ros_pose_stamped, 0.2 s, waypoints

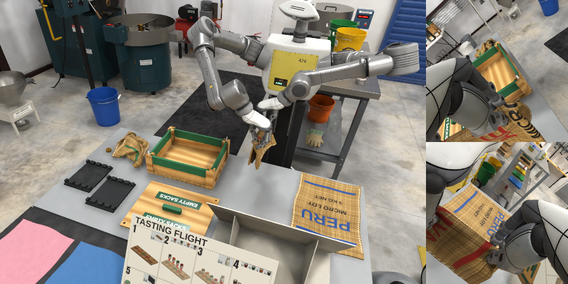R 644 -49 263, 0 2 -100, -1 100 2, 0, tips 17 42 134, 25 58 136, 5 57 137, -11 51 131. L 511 -57 263, 0 -2 -100, -2 100 -2, 3, tips 16 -36 135, 26 -55 136, 6 -57 137, -12 -53 132. Base. Camera 1537 58 918, -76 -25 -60, -33 94 2
right_pose: {position: {x: 0.6442, y: -0.0490, z: 0.2628}, orientation: {x: -0.007, y: 1.000, z: 0.009, w: 0.000}}
right_gripper: {position: 0.0000}
right_thumb: {thumb_x: 0.0171, thumb_y: 0.0421, thumb_z: 0.1343}
right_index: {index_x: 0.0254, index_y: 0.0584, index_z: 0.1360}
right_middle: {middle_x: 0.0052, middle_y: 0.0566, middle_z: 0.1373}
right_ring: {ring_x: -0.0115, ring_y: 0.0514, ring_z: 0.1311}
left_pose: {position: {x: 0.5113, y: -0.0573, z: 0.2632}, orientation: {x: -0.009, y: 1.000, z: -0.009, w: 0.000}}
left_gripper: {position: 0.0032}
left_thumb: {thumb_x: 0.0161, thumb_y: -0.0362, thumb_z: 0.1345}
left_index: {index_x: 0.0258, index_y: -0.0545, index_z: 0.1359}
left_middle: {middle_x: 0.0056, middle_y: -0.0565, middle_z: 0.1371}
left_ring: {ring_x: -0.0115, ring_y: -0.0534, ring_z: 0.1324}
base: {forward: 0.0000, left: 0.0000, turn_left: 0.000}

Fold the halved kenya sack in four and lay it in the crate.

right_pose: {position: {x: 0.6445, y: -0.0490, z: 0.2630}, orientation: {x: -0.007, y: 1.000, z: 0.008, w: 0.000}}
right_thumb: {thumb_x: 0.0241, thumb_y: 0.0881, thumb_z: 0.1064}
right_index: {index_x: 0.0194, index_y: 0.0308, index_z: 0.1217}
right_middle: {middle_x: 0.0054, middle_y: 0.0377, middle_z: 0.1270}
left_pose: {position: {x: 0.5110, y: -0.0572, z: 0.2632}, orientation: {x: -0.009, y: 1.000, z: -0.009, w: 0.000}}
left_gripper: {position: 0.0000}
left_thumb: {thumb_x: 0.0231, thumb_y: -0.0850, thumb_z: 0.1073}
left_index: {index_x: 0.0168, index_y: -0.0256, index_z: 0.1199}
left_middle: {middle_x: 0.0050, middle_y: -0.0386, middle_z: 0.1267}
left_ring: {ring_x: -0.0114, ring_y: -0.0514, ring_z: 0.1314}
base: {forward: 0.0001, left: 0.0002, turn_left: 0.000}
